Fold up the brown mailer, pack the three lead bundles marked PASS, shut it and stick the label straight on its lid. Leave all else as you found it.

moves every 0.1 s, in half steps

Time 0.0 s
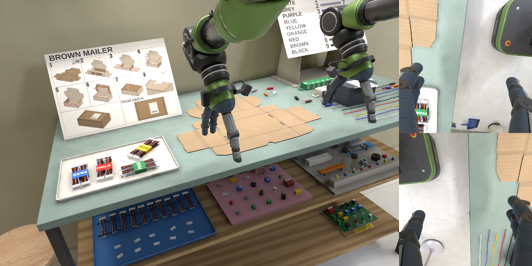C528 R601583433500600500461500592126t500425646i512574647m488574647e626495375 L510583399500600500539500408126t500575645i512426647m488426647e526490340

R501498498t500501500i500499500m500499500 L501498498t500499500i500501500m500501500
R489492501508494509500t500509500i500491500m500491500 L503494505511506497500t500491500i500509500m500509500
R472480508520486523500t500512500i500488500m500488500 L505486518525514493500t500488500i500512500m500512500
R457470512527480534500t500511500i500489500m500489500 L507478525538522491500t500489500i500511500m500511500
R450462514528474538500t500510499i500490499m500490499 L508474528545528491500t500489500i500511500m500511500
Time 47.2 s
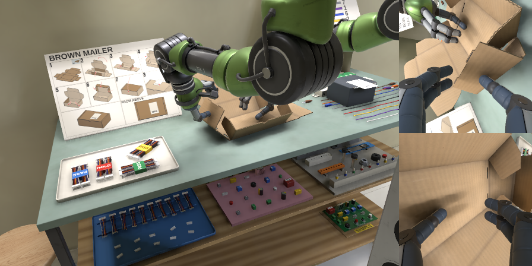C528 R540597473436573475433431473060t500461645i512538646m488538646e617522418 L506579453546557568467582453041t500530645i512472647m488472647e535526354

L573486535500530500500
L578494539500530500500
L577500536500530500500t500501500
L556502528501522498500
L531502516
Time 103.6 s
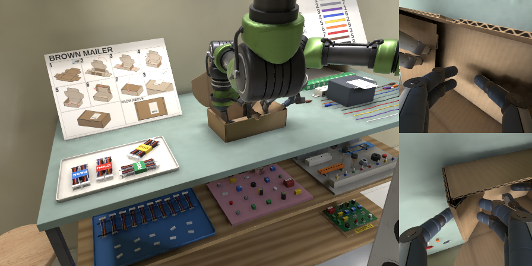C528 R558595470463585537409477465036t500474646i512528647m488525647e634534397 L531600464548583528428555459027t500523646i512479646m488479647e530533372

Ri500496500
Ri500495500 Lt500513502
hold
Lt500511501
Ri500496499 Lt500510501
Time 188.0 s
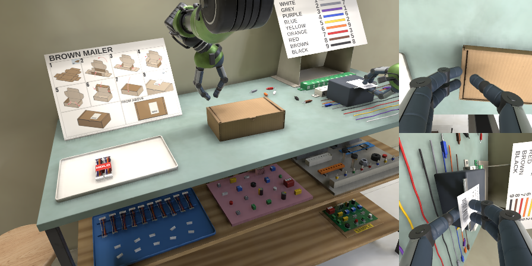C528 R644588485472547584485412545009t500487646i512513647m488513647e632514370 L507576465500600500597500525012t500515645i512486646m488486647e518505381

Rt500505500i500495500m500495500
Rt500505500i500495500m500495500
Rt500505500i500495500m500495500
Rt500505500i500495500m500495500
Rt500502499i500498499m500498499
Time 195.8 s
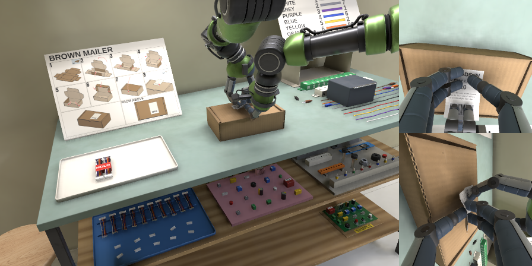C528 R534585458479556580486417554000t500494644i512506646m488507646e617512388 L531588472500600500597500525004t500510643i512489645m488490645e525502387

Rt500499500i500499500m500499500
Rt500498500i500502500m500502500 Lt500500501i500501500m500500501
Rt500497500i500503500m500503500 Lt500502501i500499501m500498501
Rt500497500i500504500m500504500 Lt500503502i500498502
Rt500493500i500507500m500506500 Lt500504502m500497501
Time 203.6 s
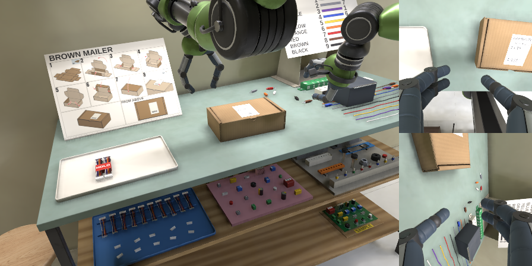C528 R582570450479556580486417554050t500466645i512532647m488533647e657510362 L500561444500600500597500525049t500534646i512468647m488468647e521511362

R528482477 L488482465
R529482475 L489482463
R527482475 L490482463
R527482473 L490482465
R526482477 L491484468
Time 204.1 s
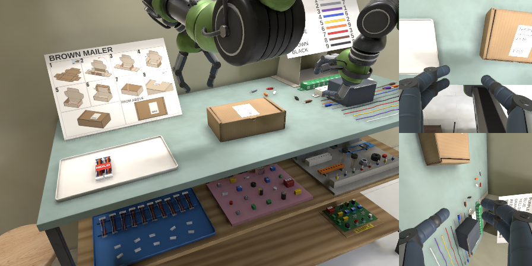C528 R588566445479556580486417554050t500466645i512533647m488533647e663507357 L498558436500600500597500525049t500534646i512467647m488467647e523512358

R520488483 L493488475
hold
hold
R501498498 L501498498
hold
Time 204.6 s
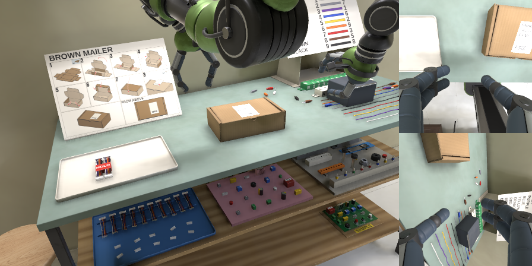C528 R590565444479556580486417554050t500466645i512533647m488533647e665506355 L497557434500600500597500526049t500534646i512467647m488467647e523513356

hold
hold
hold
hold
hold
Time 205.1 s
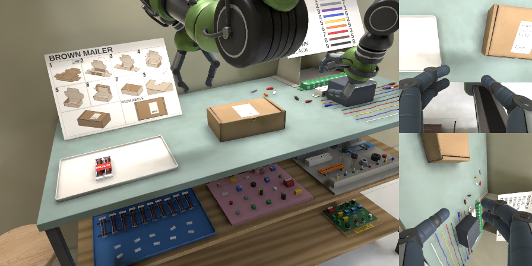C528 R590565444479556580486417554050t500466645i512533647m488533647e665506355 L497557434500600500597500525049t500534646i512467647m488467647e523513356

hold
hold
hold
hold
hold
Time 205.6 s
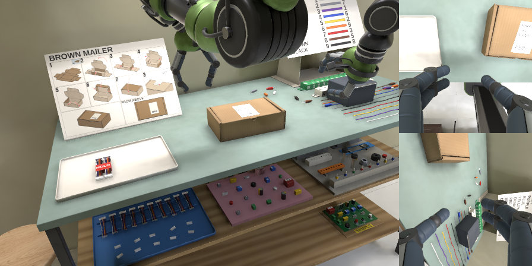C528 R590565444479556580486417554050t500466645i512533647m488533647e665506355 L497557434500600500597500525049t500534646i512467647m488467647e523513356

done
